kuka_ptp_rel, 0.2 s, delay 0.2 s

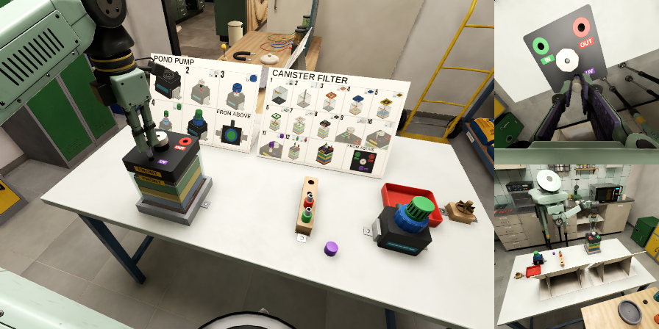R joints -81 111 70 96 66 107 17, 638 222 257, 0 0 -100, -64 -77 0, 16. Torso joints 604. Base. Head 0 44. Camera 238 0 559, 73 0 -69, 0 -100 0

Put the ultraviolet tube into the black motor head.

PTP_REL {A1 -0.20, A2 -0.38, A3 0.28, A4 0.66, A5 0.27, A6 -0.42, A7 -0.21}
GRIP(0.3)
